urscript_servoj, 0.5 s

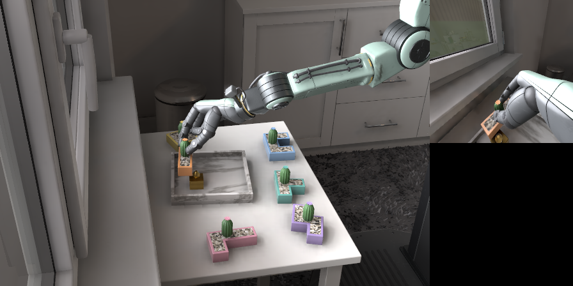R joints -7 4 80 -42 -45 112, 673 -11 110, 62 22 -75, 33 -94 0, 7, tips 19 38 148, 21 75 150, 8 54 76, -13 52 67. Torso joints 753. Base. Camera 819 1171 851, -15 -84 -53, -98 18 0
servoj([-0.1257, 0.0664, 1.3964, -0.7329, -0.7920, 1.9502])
rq_move(239)
set_thumb([0.019, 0.038, 0.148])
set_index([0.021, 0.075, 0.150])
set_middle([0.008, 0.054, 0.076])
set_ring([-0.013, 0.052, 0.067])
set_torso([0.753])
set_base([0.000, 0.000, 0.0000])

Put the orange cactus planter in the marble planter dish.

servoj([-0.1256, 0.0713, 1.3696, -0.7488, -0.7749, 1.9710])
rq_move(255)
set_thumb([0.020, 0.046, 0.146])
set_index([0.022, 0.067, 0.147])
set_base([0.000, 0.000, -0.0002])
